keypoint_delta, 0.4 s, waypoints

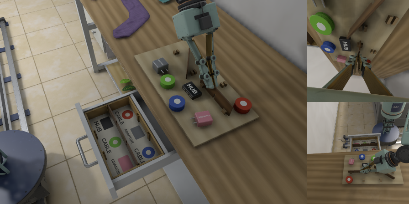R 197 578 556, 29 75 -59, 90 0 44, 3. Base. Camera 755, 0 78 63, 100 0 0

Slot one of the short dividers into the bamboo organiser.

R500492500504500502496500498 B500500500
